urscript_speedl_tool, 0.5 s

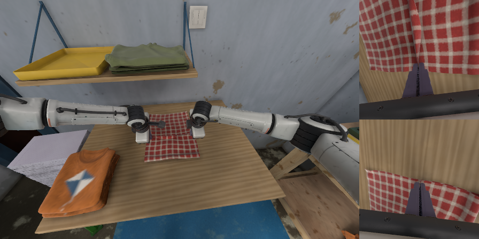R 70 506 433, -4 92 40, 9 40 -91, 2. L -161 507 407, -4 92 39, 10 39 -91, 3. Base. Head -6 43. Camera 1378, 0 68 73, 100 0 0

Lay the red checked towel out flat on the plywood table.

speedl(in_tool([0.002, -0.005, 0.014, 0.01, -0.01, 0.00]), a=5) # right
rq_move(244) # right
speedl(in_tool([0.000, -0.005, 0.014, 0.01, 0.00, 0.00]), a=5) # left
rq_move(247) # left
set_base([0.000, 0.000, 0.000])
set_head([0.00, 0.00])
